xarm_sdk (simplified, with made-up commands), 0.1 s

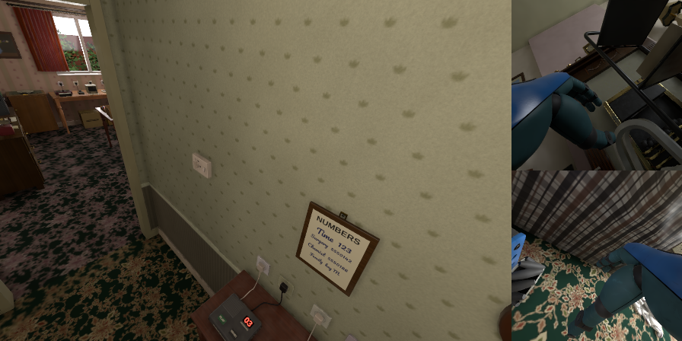R 211 -302 263, -1 -4 -100, 98 -19 0, 96, tips 15 -12 123, 21 106 124, 4 106 125. L 679 319 422, 92 18 -34, -33 -7 -94, 50, tips 15 -15 124, 21 -79 126, 4 -79 125. Base. Camera -1643 -1878 1914, 27 82 -50, 96 -26 9
right.set_servo_cartesian([211.1, -301.5, 262.7, 179.9, 2.3, 78.9])
right.set_gripper_position(850)
right.move_thumb(15.1, -12.1, 123.1)
right.move_index(21.2, 105.7, 124.2)
right.move_middle(4.1, 106.3, 125.3)
left.set_servo_cartesian([679.1, 319.4, 422.2, -109.7, -0.1, -79.0])
left.set_gripper_position(439)
left.move_thumb(14.6, -14.6, 124.5)
left.move_index(21.1, -78.9, 125.8)
left.move_middle(3.9, -79.4, 125.4)
base.move(0.0, 0.0, 0.0)

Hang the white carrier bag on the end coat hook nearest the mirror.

right.set_servo_cartesian([211.1, -301.5, 262.4, 179.9, 2.3, 78.9])
left.set_servo_cartesian([703.3, 324.6, 412.6, -110.0, 0.3, -79.0])
left.set_gripper_position(438)
left.move_index(21.1, -78.8, 125.8)
left.move_middle(3.9, -79.3, 125.4)
base.move(0.2, -0.1, 0.0)
